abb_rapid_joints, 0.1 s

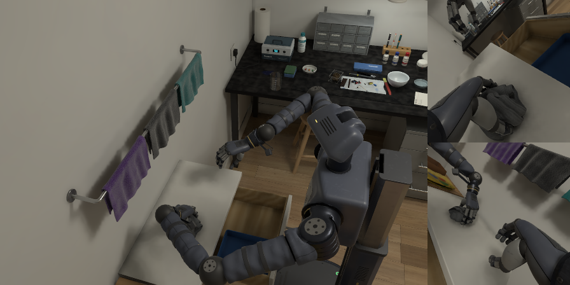R joints 66 74 -80 134 28 -31 55, 483 -160 271, 39 27 -88, 72 51 47, 40, tips 15 20 124, 21 75 125, 4 74 125, -13 75 122, -27 77 110. L joints 72 30 -81 70 110 -67 -69, 571 94 148, 1 -1 -100, 16 99 -1, 86, tips 15 3 124, 21 -97 126, 4 -99 125, -12 -94 121, -27 -92 108. Torso joints 634. Base. Camera 104 915 1458, 27 -68 -68, -95 -32 -6
T_ROB_R: MoveAbsJ [65.6,73.8,-80.1,134.1,27.7,-31.4,54.6], vmax, fine, tool0;
T_ROB_R: g_MoveTo 39.8;
T_ROB_R: Set_thumb [15.2,19.6,124.4];
T_ROB_R: Set_index [20.9,74.5,125.2];
T_ROB_R: Set_middle [4.1,74.3,125.2];
T_ROB_R: Set_ring [-12.7,75.0,121.8];
T_ROB_R: Set_little [-27.2,77.4,109.5];
T_ROB_L: MoveAbsJ [71.9,30.5,-81.5,70.1,110.2,-67.1,-69.3], vmax, fine, tool0;
T_ROB_L: g_MoveTo 86.1;
T_ROB_L: Set_thumb [15.0,3.2,124.4];
T_ROB_L: Set_index [20.9,-96.7,125.6];
T_ROB_L: Set_middle [4.3,-98.9,125.4];
T_ROB_L: Set_ring [-12.3,-93.7,121.5];
T_ROB_L: Set_little [-27.1,-92.0,108.2];
Set_torso [634.5];
Set_base [0.0,0.0,0.0];

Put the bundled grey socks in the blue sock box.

T_ROB_R: MoveAbsJ [65.6,73.7,-80.1,134.0,27.8,-31.3,54.5], vmax, fine, tool0;
T_ROB_R: g_MoveTo 39.9;
T_ROB_R: Set_thumb [14.8,19.4,124.5];
T_ROB_R: Set_index [20.9,74.6,125.2];
T_ROB_R: Set_middle [4.1,74.2,125.3];
T_ROB_R: Set_ring [-12.8,75.1,121.8];
T_ROB_R: Set_little [-27.2,77.2,109.5];
T_ROB_L: MoveAbsJ [72.0,30.3,-81.8,70.0,109.8,-67.2,-69.0], vmax, fine, tool0;
T_ROB_L: g_MoveTo 85.8;
T_ROB_L: Set_thumb [14.9,3.2,124.4];
T_ROB_L: Set_index [20.9,-96.0,125.6];
T_ROB_L: Set_middle [3.3,-98.9,125.4];
T_ROB_L: Set_ring [-13.3,-93.7,121.5];
T_ROB_L: Set_little [-28.1,-95.0,107.2];
